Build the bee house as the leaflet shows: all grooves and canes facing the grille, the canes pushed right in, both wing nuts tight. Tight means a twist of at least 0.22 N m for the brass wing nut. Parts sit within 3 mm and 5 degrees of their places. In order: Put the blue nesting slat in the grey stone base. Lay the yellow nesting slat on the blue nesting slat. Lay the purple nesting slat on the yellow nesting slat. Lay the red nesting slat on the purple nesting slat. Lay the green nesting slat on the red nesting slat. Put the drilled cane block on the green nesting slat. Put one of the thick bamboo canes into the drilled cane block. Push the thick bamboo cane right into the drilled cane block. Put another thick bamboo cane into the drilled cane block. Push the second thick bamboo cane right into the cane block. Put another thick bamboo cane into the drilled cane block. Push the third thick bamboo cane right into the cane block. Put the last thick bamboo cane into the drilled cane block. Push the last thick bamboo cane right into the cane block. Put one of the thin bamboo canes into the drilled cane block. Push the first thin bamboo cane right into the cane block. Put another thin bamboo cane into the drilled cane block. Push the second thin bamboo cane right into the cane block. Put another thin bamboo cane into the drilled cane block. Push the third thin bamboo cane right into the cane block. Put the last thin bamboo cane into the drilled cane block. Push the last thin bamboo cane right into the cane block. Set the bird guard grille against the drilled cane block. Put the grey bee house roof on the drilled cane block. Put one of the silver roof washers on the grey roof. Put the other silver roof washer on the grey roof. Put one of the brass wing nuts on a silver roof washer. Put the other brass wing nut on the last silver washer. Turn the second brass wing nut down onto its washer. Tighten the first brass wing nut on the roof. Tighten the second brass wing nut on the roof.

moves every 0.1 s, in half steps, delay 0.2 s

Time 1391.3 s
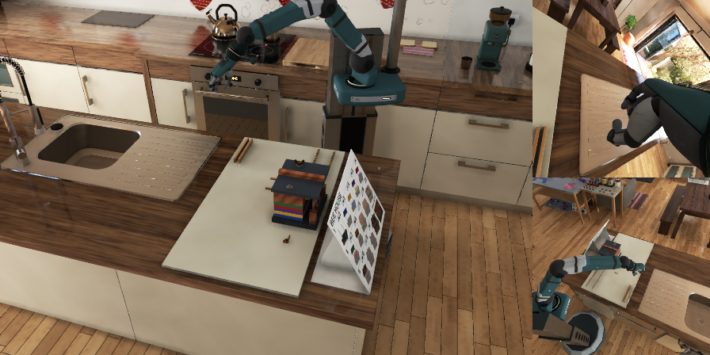C536 R449719705489599510416496446015t518526607i518568608m506543574e557651752

B500500502
B500500511
B500500524
R502500498 B500500538
B500500549
R502500498 B500500560
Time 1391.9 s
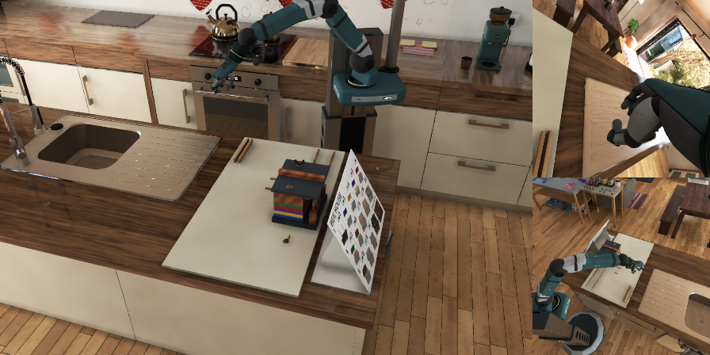C536 R453719697489599509419496442015t518526607i518568608m506543574e559651750

B500500567
B500500573
B500500576
B500500576
B500500574
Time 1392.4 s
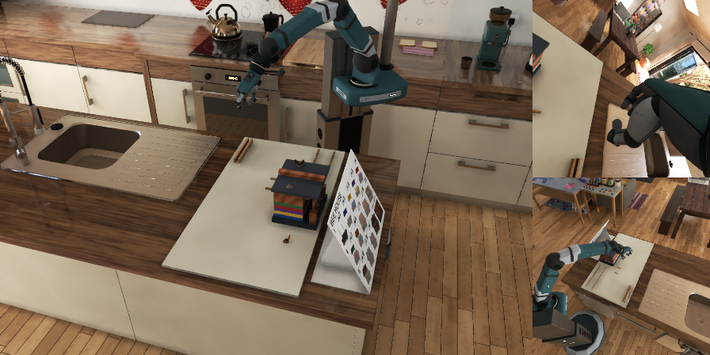C536 R479720664487599506435496424015t518526607i518568608m506543574e568651741

B500500570
B500500564
B500500555
B500500544
B500500531
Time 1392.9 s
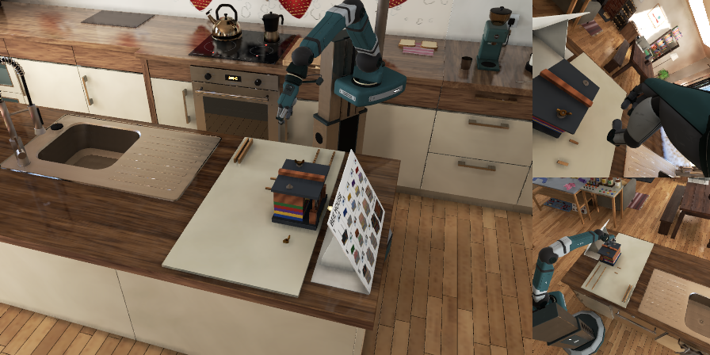C536 R515720636486599503457496410015t518526607i518568608m506543574e581651733

R498500500 B500500518
hold
R498500502 B500500502
B500500502
B500500504
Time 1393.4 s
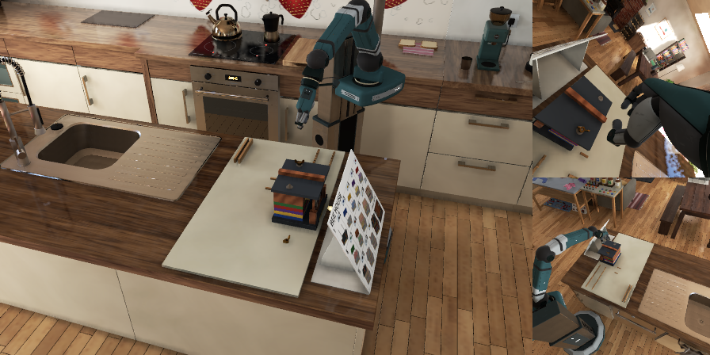C536 R528720629486599501464496407015t518526607i518568608m506543574e587651731

B500500506
B500500508
B500500510
B500500511
B500500512
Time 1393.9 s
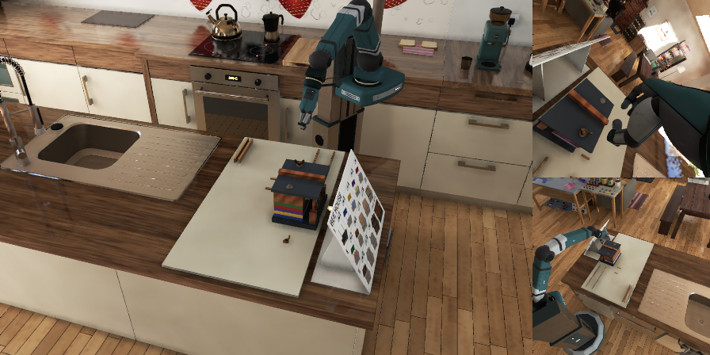C536 R531720628486599501466496406015t518526607i518568608m506543574e588651731

B500500513
B500500515
B500500516
B500500516
B500500517
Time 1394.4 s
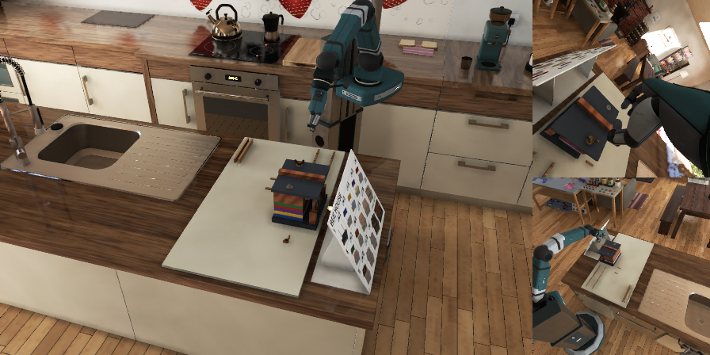C536 R539720624486599500471496404015t518526607i518568608m506543574e591651730

B500500517
B500500518
B500500518
B500500518
B500500517
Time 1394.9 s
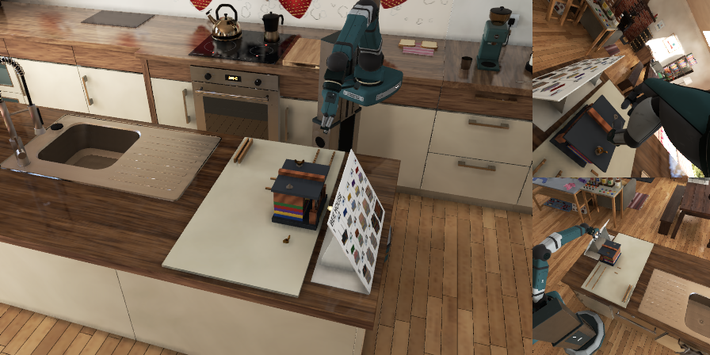C536 R550720620486599499477496403015t518526607i518568608m506543574e594651730

B500500517
B500500517
B500500516
B500500515
B500500514
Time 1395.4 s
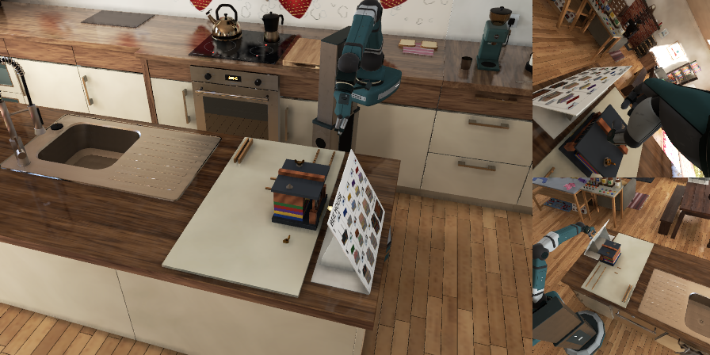C536 R560720617486599498483496401015t518526607i518568608m506543574e598651729

B500500513
B500500511
B500500510
B500500509
B500500507
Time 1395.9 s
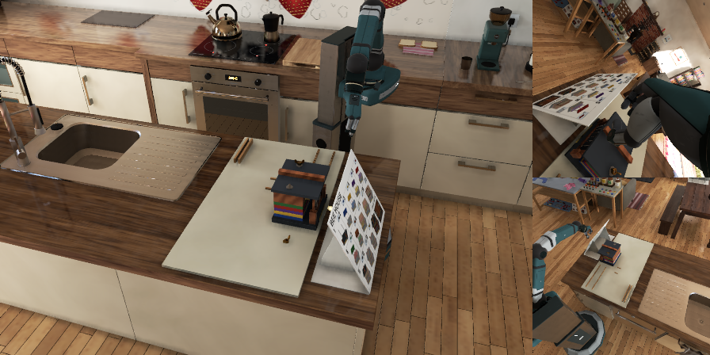C536 R569720615486599498488496401015t518526607i518568608m506543574e601651729

B500500505
B500500503
B500500502
hold
hold
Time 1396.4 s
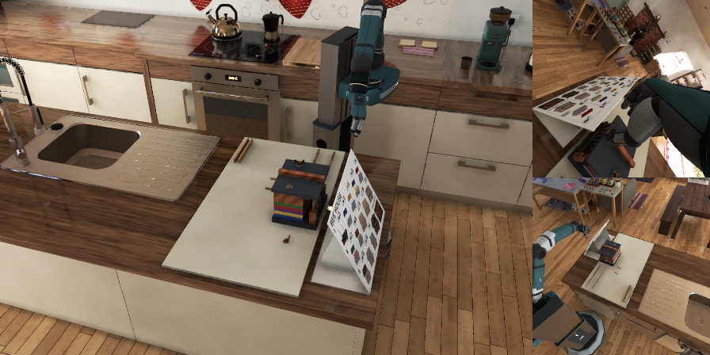C536 R572720615486599498490496401015t518526607i518568608m506543574e602651729

B500500501
B500500502
B500500502
B500500503
B500500504
B500500505
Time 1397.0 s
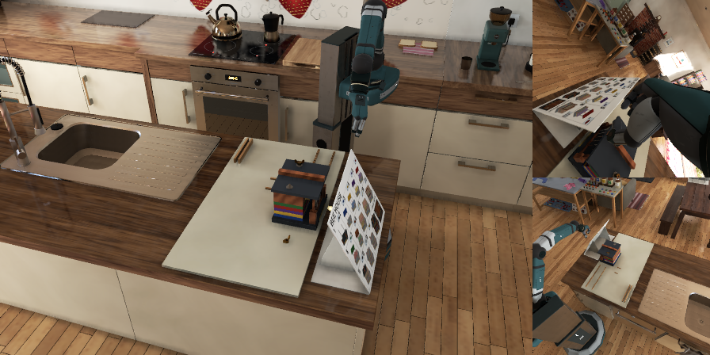C536 R573720615486599497491496401015t518526607i518568608m506543574e603651729

B500500505
B500500505
B500500505
B500500506
B500500507
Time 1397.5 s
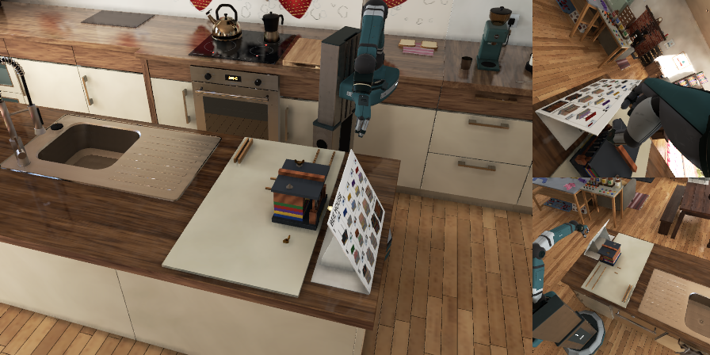C536 R576720614486599497492496400015t518526607i518568608m506543574e604651729

B500500507
B500500507
B500500508
B500500508
B500500508
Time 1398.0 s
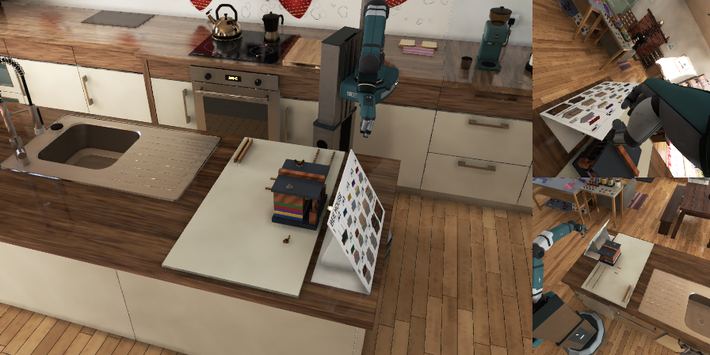C536 R580720613486599497495496400015t518526607i518568608m506543574e605651729

B500500509
R500498500 B501500510
B501500512
B502500513
B502500514
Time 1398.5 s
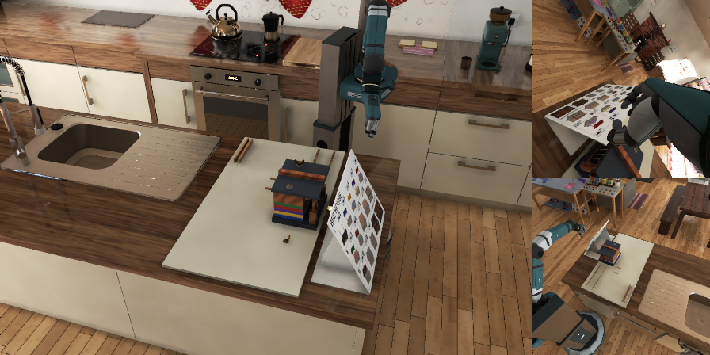C536 R584719613486599496497496400015t518526607i518568608m506543574e606651729

B503500515
B503500516
B503500518
B503500520
R502500500 B503500522
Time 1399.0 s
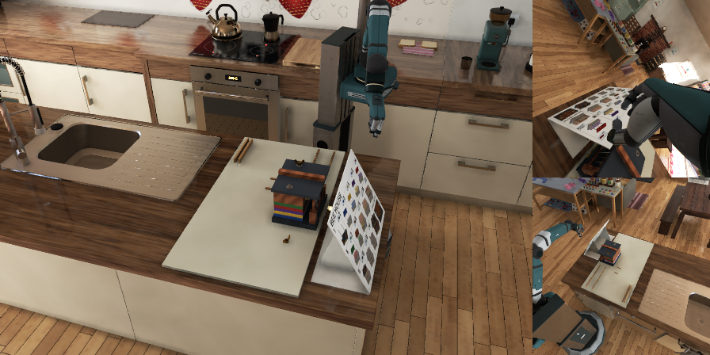C536 R587719613486599496499496400015t518526607i518568608m506543574e607651729

B504500524
B505500526
B506500529
B507499531
R500502498 B507499532
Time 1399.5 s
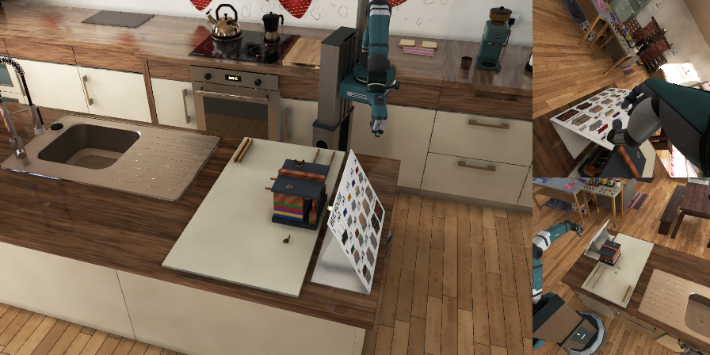C536 R589719613486599496500496400015t518526607i518568608m506543574e607651730

B507499534
B506499535
B506499536
B506498536
B506498537
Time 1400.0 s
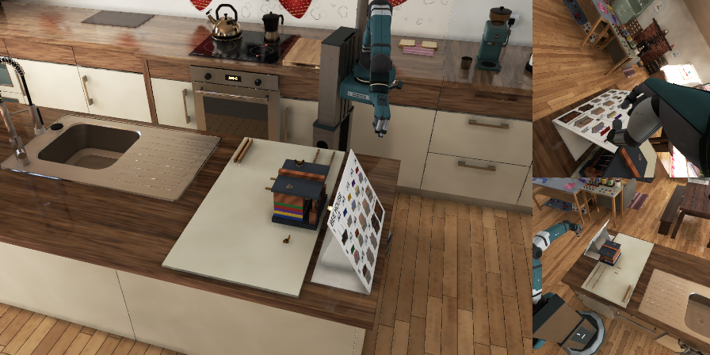C536 R592719613486599496502496400015t518526607i518568608m506543574e608651730

B506498537
B506498537
B506498537
B506498537
B506497537
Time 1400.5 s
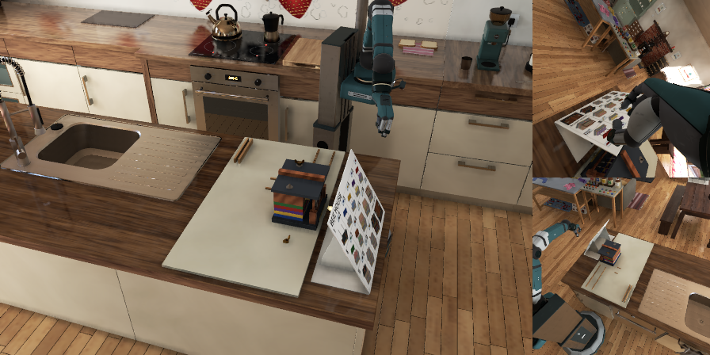C536 R594719613486599496503496400015t518526607i518568608m506543574e609651730

hold
hold
B505497535
B505497539
B505497550
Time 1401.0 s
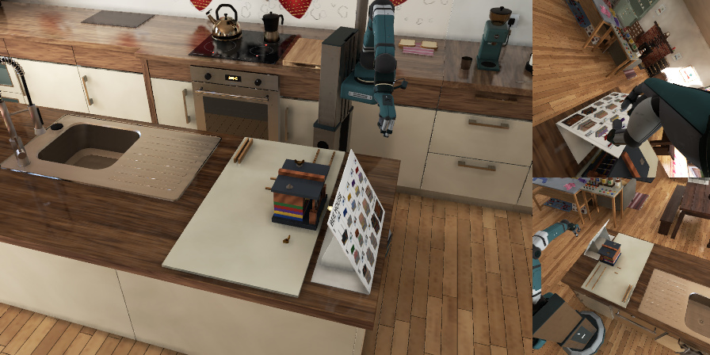C536 R596719613486599495504496400015t518526607i518568608m506543574e610651730

R502500500 B506497563
B507497569
B510496565
B517496560
B530497566
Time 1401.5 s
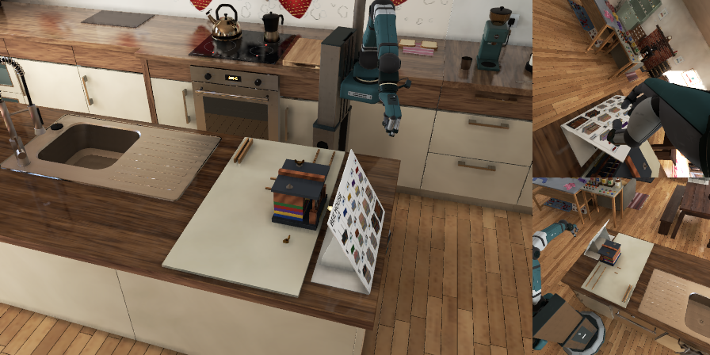C536 R603719614487599495508496400015t518526607i518568608m506543574e611651732

B546499583
R506500499 B561501599
R512500498 B572502611
B576503617
B572501614
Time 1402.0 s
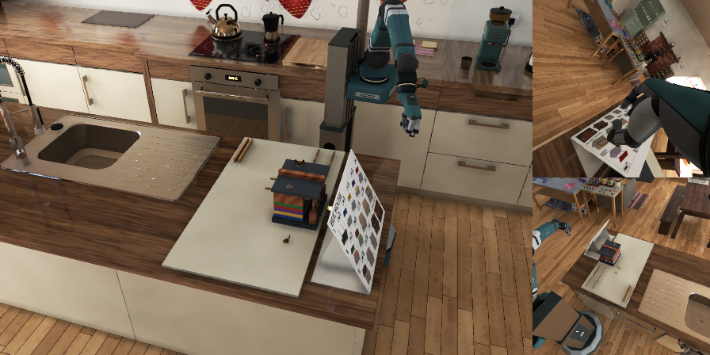C536 R622719612487599494514496401015t517526607i518568608m506543574e624651730

B553498588
R500500500 B523496545
R471494504 B507495524
R461494505 B505495500
B511495483
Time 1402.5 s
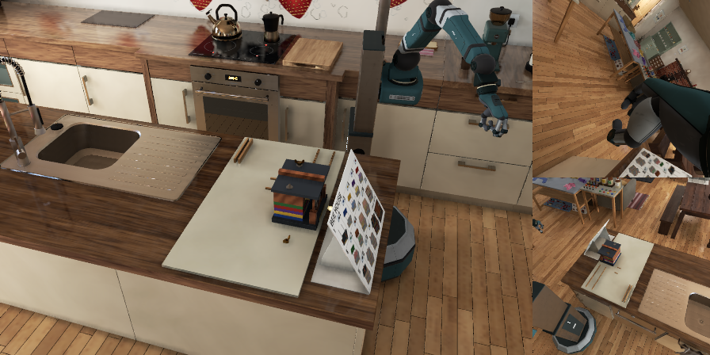C536 R691720611487599492536497407014t517526607i518568608m506543574e662651727

R521508495 B521495476
B530495476
B536495474
R490496503 B542495467
R500500498 B548495460
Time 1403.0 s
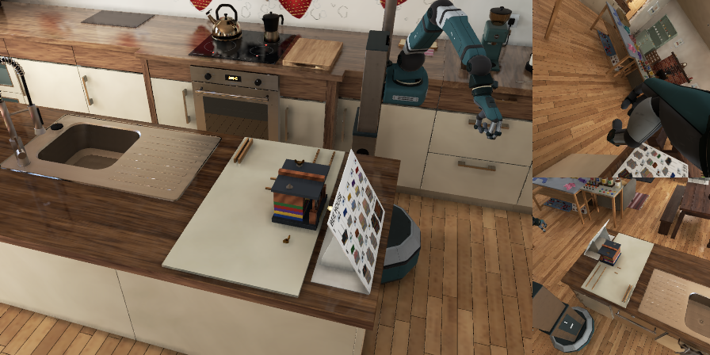C536 R681720606487599493527496404014t517526607i518568608m506543574e666651723

B553495454
R500502498 B558495447
R494500501 B562495440
B565495435
B568495431
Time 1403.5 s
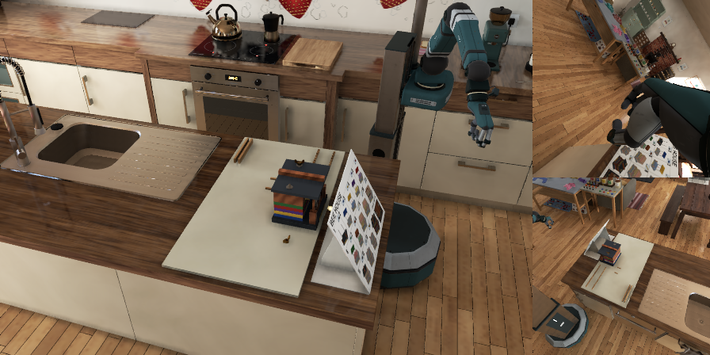C536 R668719593486599495506496400014t517526607i518568608m506543574e680651710

B571495427
B571495424
B571495423
R496500499 B571495423
B570496424
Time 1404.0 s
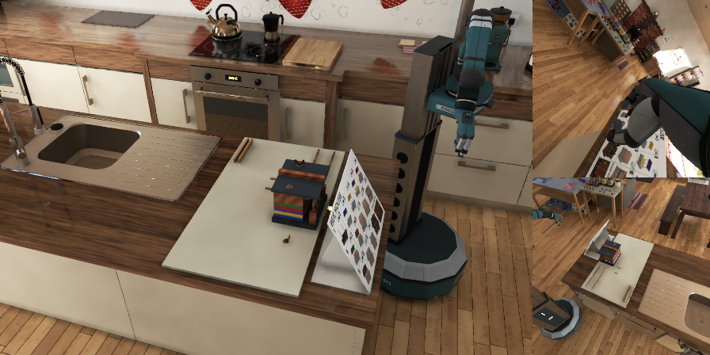C536 R649719580485599499477496403014t517526607i518568608m506543574e693651690

B568496426
B565496427
B562496430
B558497435
R500500500 B554497441
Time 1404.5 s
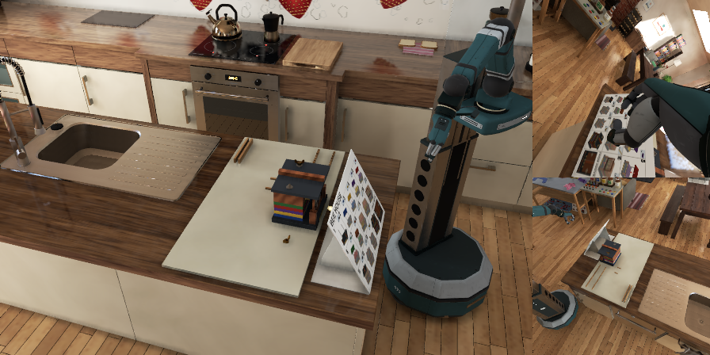C536 R628719574486599503452496412014t517526607i518568608m506543574e700651665

B549498445
R500500502 B543498452
R500500500 B536499459
B531499466
B524499474
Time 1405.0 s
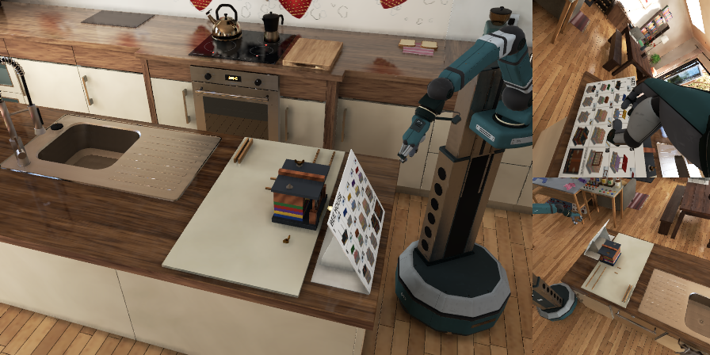C536 R607720574487599507432496427014t517526607i518568608m506543574e700651646

R502500500 B517500482
R502500500 B509500490
hold
R500498502 B503500496
B506500494
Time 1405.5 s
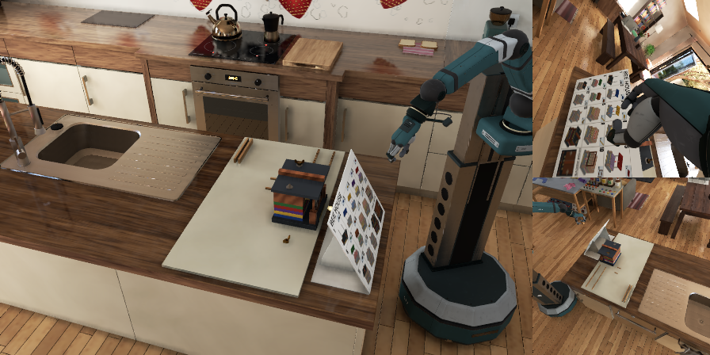C536 R600720574488599508425496433014t517526607i518568608m506543574e699651638

B511500492
B515500491
B520500491
B524500489
B528500488
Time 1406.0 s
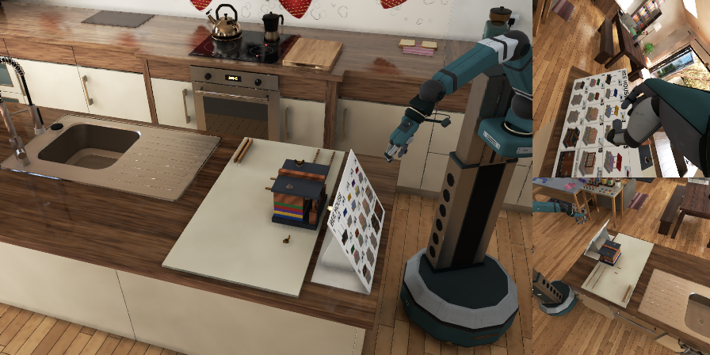C536 R598719574488599508424496435014t517526607i518568608m506543574e699651635

B532500485
B535500483
B539499480
R500500502 B543499478
B546499477
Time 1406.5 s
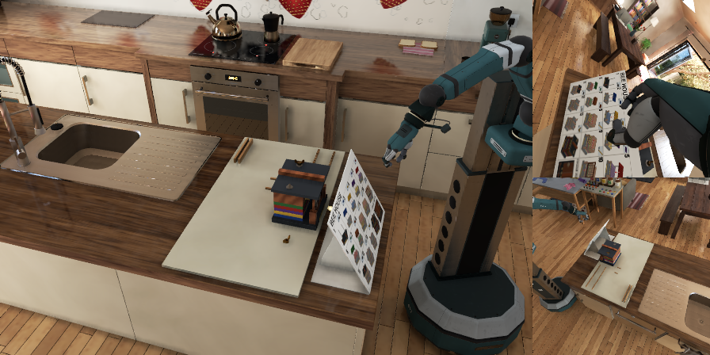C536 R595719566488599509421496439014t517526607i518568608m506543574e699651622

B549499475
B552499472
B555499471
B559498469
B561498467
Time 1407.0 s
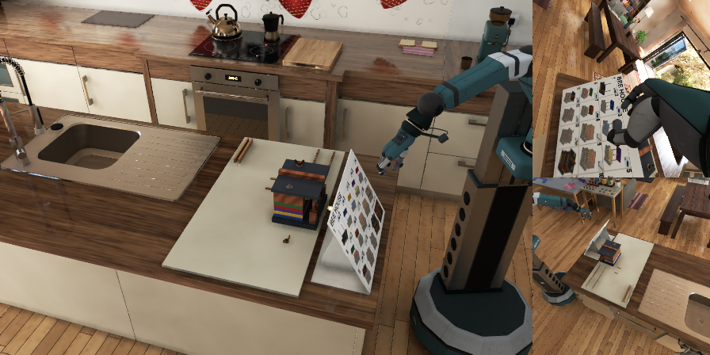C536 R589719555489599510415496447014t517526607i518568608m506543574e698651601

B564498467
B566498467
B568498465
B569498464
B571497462
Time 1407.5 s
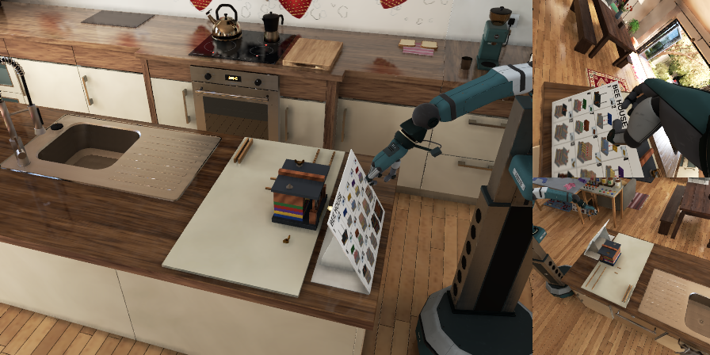C536 R579719541491599511409496458014t517526607i518568608m506543574e693651573

B573497461
B574497462
R498500500 B575497462
B575497461
B576497461
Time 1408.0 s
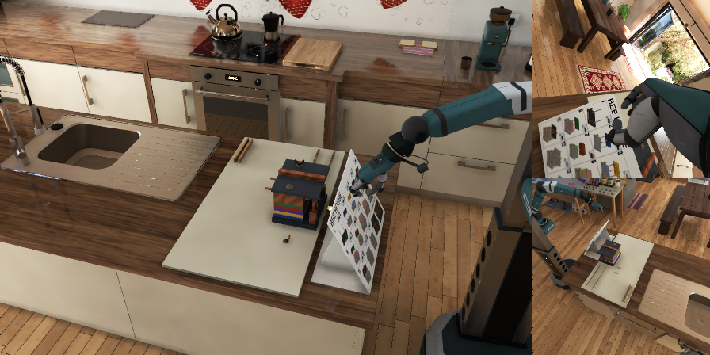C536 R566719527492599512404496471014t517526607i518568608m506543574e683651543

B576497461
B577497461
B577497461
B576497461
B575497461
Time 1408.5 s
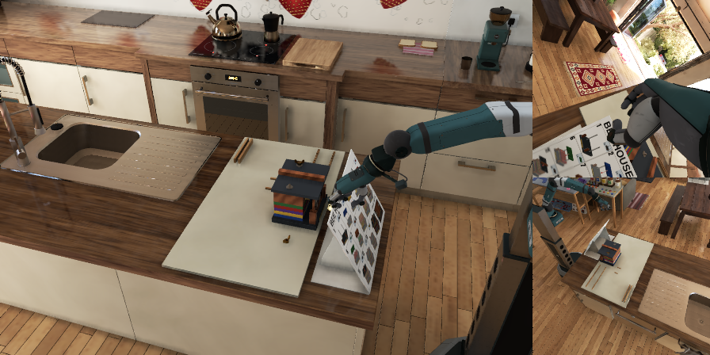C536 R550719514494599513401496486014t517526607i518568608m506543574e668651512

B574497462
B573497463
B572497464
B570497465
B569498466
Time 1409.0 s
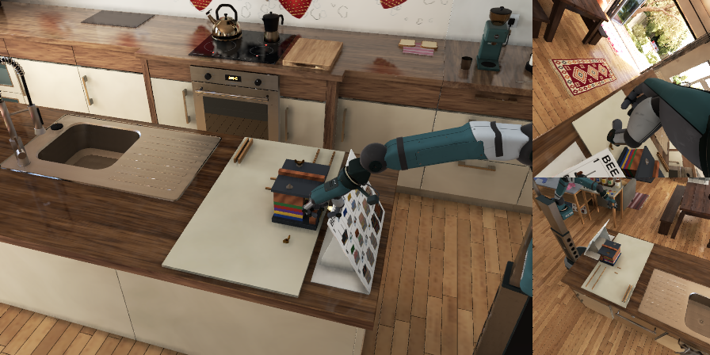C536 R532719504496599514400496501014t517526607i518568608m506543574e648651484

B567498467
B565498467
B562498468
B560498471
B557498472
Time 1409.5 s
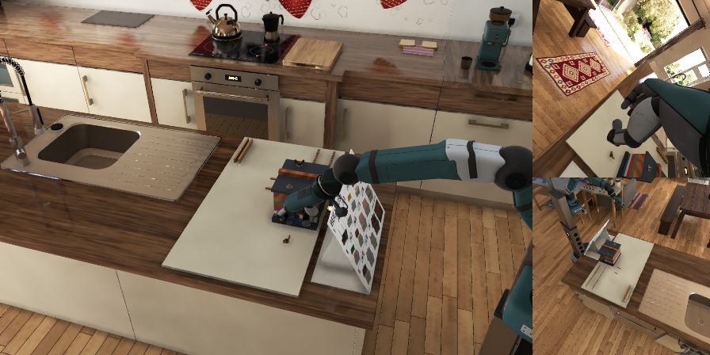C536 R515719497498599515401496515014t517526607i518568608m506543574e627651462

B554499474
B551499475
B548499476
B544499477
B540499480
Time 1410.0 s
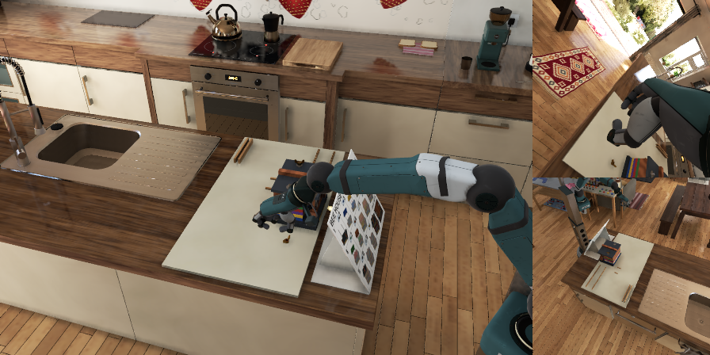C536 R500719493500599515403496525014t517526607i518568608m506543574e608651446

R502500500 B537499482
R500500498 B534499484
B530500486
B526500489
B521500490
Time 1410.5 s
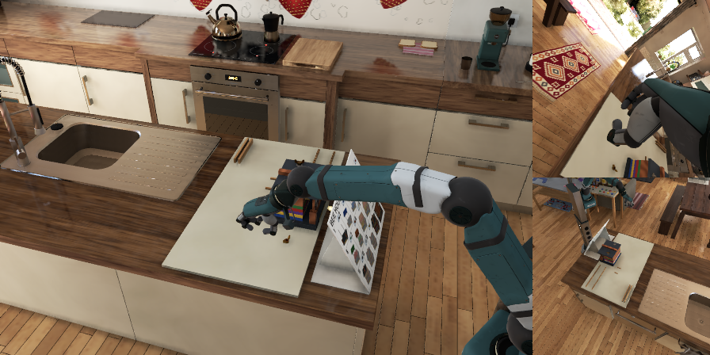C536 R489719491501599514406496533014t517526607i518568608m506543574e593651435

B517500491
B513500492
B510500494
B505500496
B503500496
